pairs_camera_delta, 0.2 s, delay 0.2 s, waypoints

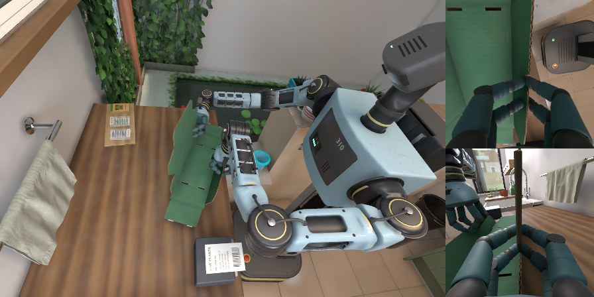R -124 -66 868, -21 77 -60, -97 -22 7, 0, tips 19 -5 129, 19 7 130, -19 6 130, -19 -6 130. L -11 79 814, -25 59 77, 94 32 6, 0, tips 18 12 129, 19 0 123, -19 0 122, -19 11 129. Base. Camera 743, 18 -62 -76

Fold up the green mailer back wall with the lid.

R: position x=+6 y=+17 z=+16 rotation rx=+1.8 ry=-5.3 rz=+4.4 grip=+1 thumb thumb_x=+0 thumb_y=+26 thumb_z=-18 index index_x=+0 index_y=-41 index_z=-37 middle middle_x=+0 middle_y=-41 middle_z=-36 ring ring_x=+0 ring_y=+40 ring_z=-36 | L: position x=-6 y=+14 z=+17 rotation rx=-0.6 ry=+1.1 rz=-1.9 thumb thumb_x=+0 thumb_y=-23 thumb_z=-13 index index_x=+0 index_y=+25 index_z=-20 middle middle_x=+0 middle_y=+27 middle_z=-26 ring ring_x=+0 ring_y=-35 ring_z=-27 | base forward=+0 left=+0 turn_left=+0.0
